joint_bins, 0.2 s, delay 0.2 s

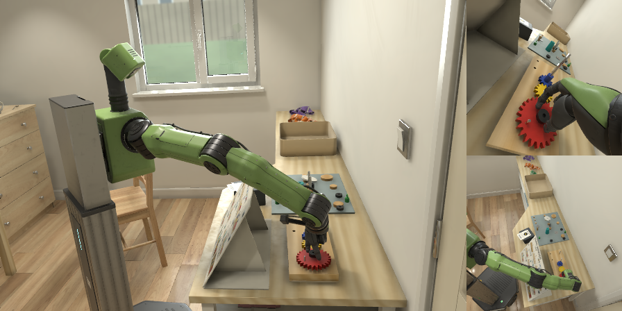R joints -55 101 49 64 69, 356 -631 66, 0 0 -100, 77 64 0, 6, tips -3 32 125, 31 63 125, 6 45 70, -10 42 61. Torso joints 621. Base. Camera -389 -1362 737, 52 79 -32, 82 -57 -6

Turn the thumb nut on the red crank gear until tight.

128 128 128 128 128 0 132 126 129 128 128 128 128 128 128 128 128 128 128 128 128 128
